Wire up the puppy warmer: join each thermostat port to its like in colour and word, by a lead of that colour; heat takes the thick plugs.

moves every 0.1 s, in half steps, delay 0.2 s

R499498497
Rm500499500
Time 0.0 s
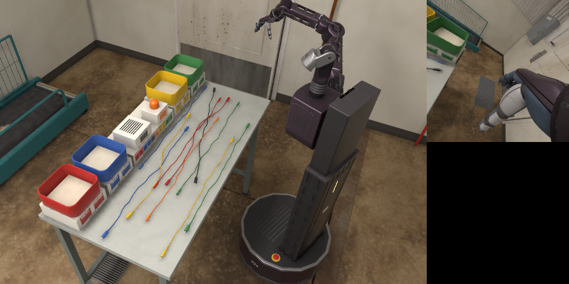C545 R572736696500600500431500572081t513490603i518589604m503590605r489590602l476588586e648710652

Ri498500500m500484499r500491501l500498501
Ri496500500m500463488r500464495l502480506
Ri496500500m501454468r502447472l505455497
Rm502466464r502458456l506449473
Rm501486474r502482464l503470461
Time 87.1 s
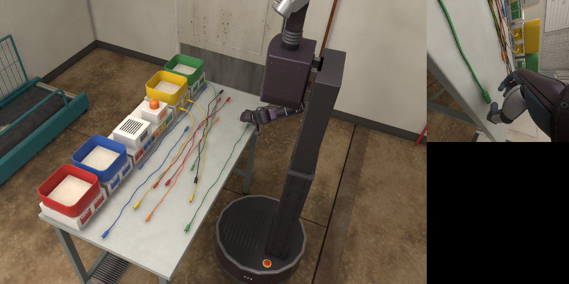C545 R553809600525582552409500542017t514519591i514559592m506537562r492534555l482533550e625747580

R498516499500498500500t501505500i501495500
R498532499
R498540499500498500500i501495500
R496534498t500502499i500495500
R496522498t500502499i500495500
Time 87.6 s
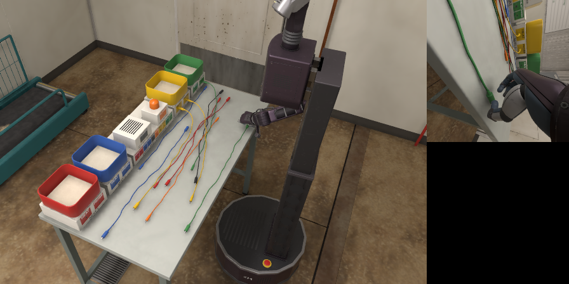C545 R553814600524582552409500541010t514523591i515554592m506537562r492534555l482533550e624748580

Rt500502500i500495500
Rt500503500i501495500
Rt500503500
R501504498t500501499i500498499
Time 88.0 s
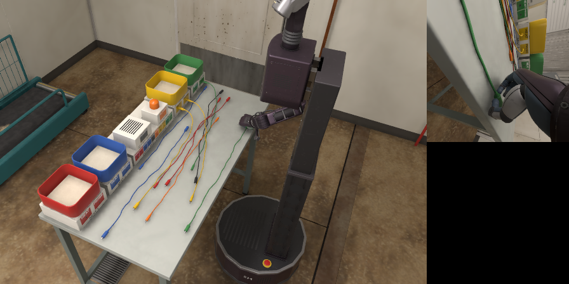C545 R553816600523582552409500541005t514526591i515549592m506537562r492534555l482533550e623749580

Rt501505497i501494497m500500498r500500498l500500499
Rt501510495i502490494m500500497l500500498
Rt501511495r500500497l501500498
Rt501511495i502489494m500500497l501500498
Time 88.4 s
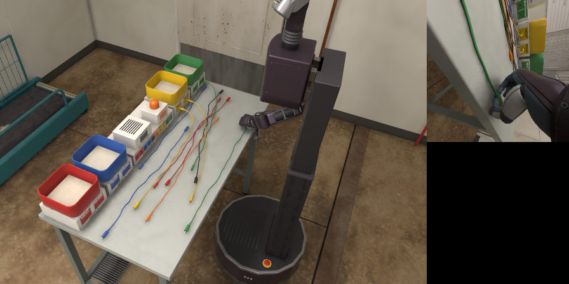C545 R553816600523582552409500541004t514527590i515549591m506537560r492534554l482533549e623749580

Rr500500498l501500498
Rm500500497r500500498l500500498
Rr500500498l500500498
hold
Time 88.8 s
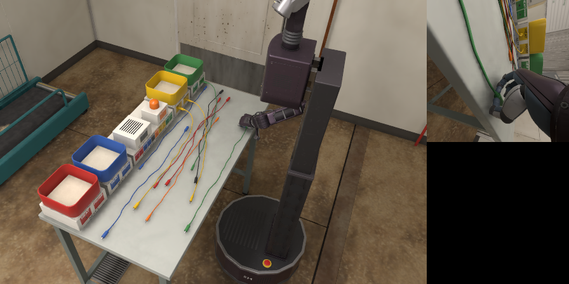C545 R553816600523582552409499541003t514527589i519548590m506537557r492534551l483533546e623749580

Rt503510496m500500498r500500498l500500498
hold
hold
Rm500501498r499501499l500501499
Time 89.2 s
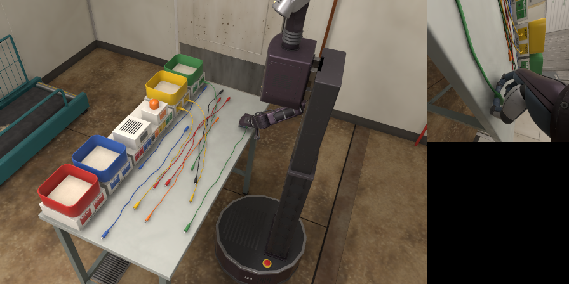C545 R553816600523582552409499541002t514528589i519547590m506537555r492534549l482533544e623749580

hold
hold
R500500494t504513494i499488493r500501499l500501500
R497490492t504515493i499486492
R489474491499496497500i500485491r500501499
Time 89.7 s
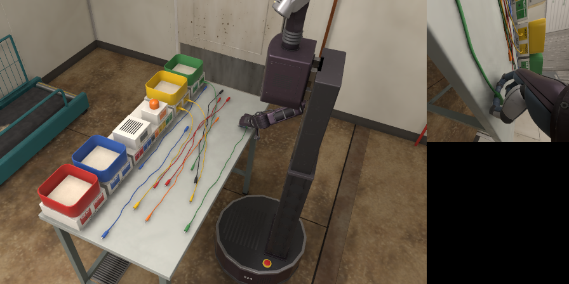C545 R553816600523582552409499541003t514528589i519548590m506538553r491535548l482534543e623749580

R475460492497494497500t503511495i501489494r500501499l500500499
R452456495496488494500t502506498i500493497
R425458499492484492500
R399464504488476486500t500507497i501494497e430540534
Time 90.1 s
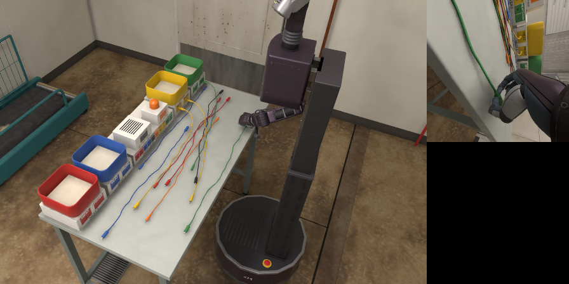C545 R550810598523582552408502539003t517527590i515548591m506538553r492536547l482535543e622749580

R380470509485472483500e405546547
R370476516486466481500
R372480523488464482500t500509496i502492495e384534541
R377488531490460483500t500511495i502490494e387524538
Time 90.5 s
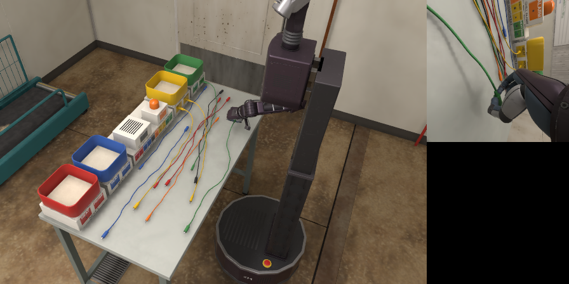C545 R530804599522584549403513523004t517527590i515548592m506538553r492536547l481535542e605757588

R383494538490456483500t500512494i502489493e390512552
R394498552492452484500t501514493i502487492
R409500564495448487500t502515492i503486491
R434500577498446490500t502516491i502485490
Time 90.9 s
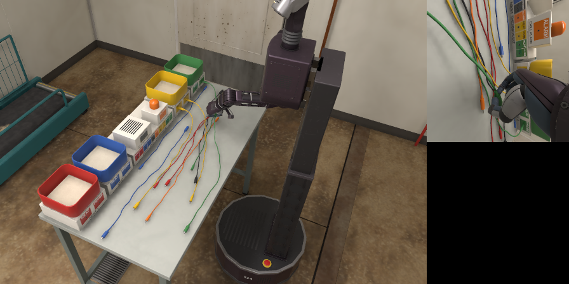C545 R506802606519585549403525494003t516527590i516548591m506538553r492536547l481535542e583760598

R456500586498444495500
R479498593499444497500
R496498600499444502500
R511500604498442504500
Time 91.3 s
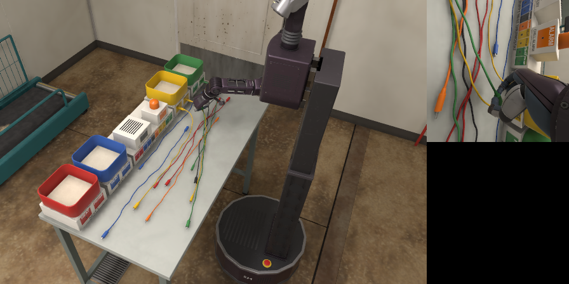C545 R493802624504585553416531455003t517528590i515548591m506538553r492536547l481535542e575753617

R522504609497442507500
R531510608496446509500
R533516604496450509500e510448554
R522520589495458507500t500513493i503487492e487472527
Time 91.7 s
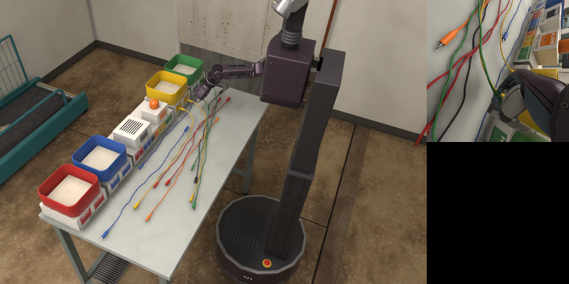C545 R495803645481585549438528427003t517528590i515548591m506538553r492536547l481535542e580740635

R504524569496466505500t499508496i502491495
R488526545498476504500t498506497i501493496
R479526524500484500500t499506497
R480520511
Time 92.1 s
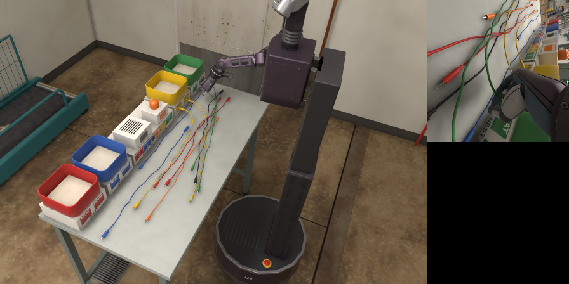C545 R497807660468585541455524414004t516527590i516548591m506538553r492536547l481535542e574737638

R485512505500496500500
R492506499502498501500
hold
hold
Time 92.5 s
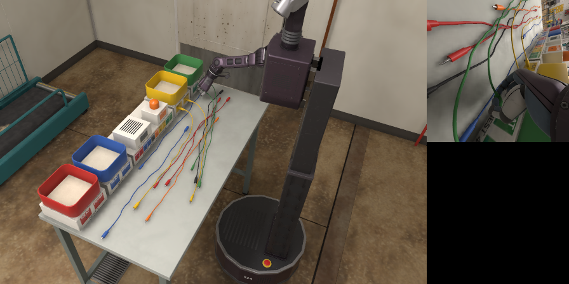C545 R494810662465585539459523412004t515527590i515548591m506538553r492536547l481535542e567738636

R501498498
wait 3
R504498500
hold
hold
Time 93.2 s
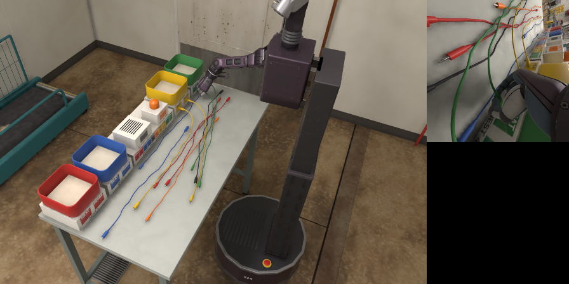C545 R493811662465585539460524412004t515527590i515548591m506538553r492536547l481535542e567738636

hold
R494494498
R491490501500502500500
R488490502
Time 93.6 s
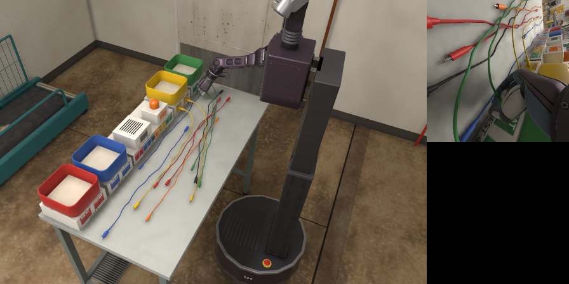C545 R494810662465585539460524412004t515527590i515548591m506538553r492536547l481535542e567738637

R488494504
R488498502
R490500502
R493500501
